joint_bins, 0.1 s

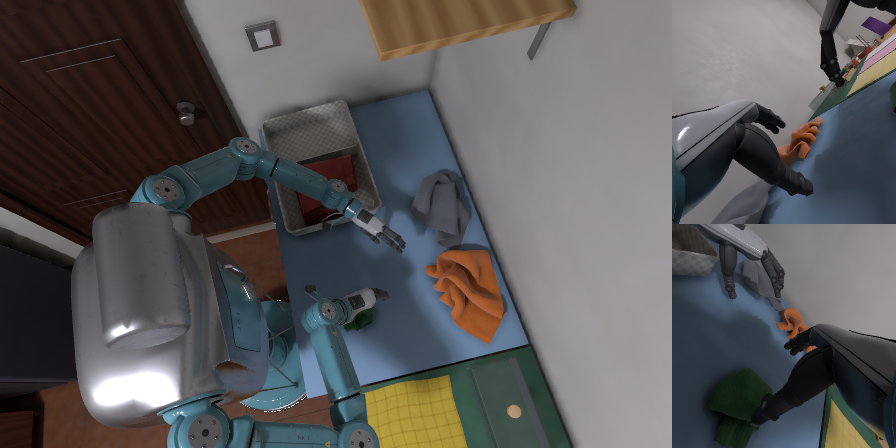R joints 62 28 -94 117 13 -84 88, 420 -52 898, 9 1 -100, 99 11 9, 96, tips 15 -12 123, 21 106 124, 4 106 125. L joints 47 38 -73 75 -6 18 58, 549 94 887, 38 -52 -77, -44 63 -64, 90, tips 15 6 124, 21 -99 126, 4 -99 125. Torso joints 369. Base. Camera 358 -256 2044, 5 37 -93, 95 -32 -7

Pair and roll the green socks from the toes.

128 128 129 126 130 129 127 255 128 131 129 128 121 129 128 125 128 128 128 128 128 128 128 128 239 128 128 128 128 128 128 128 128 128 128 128 128 128
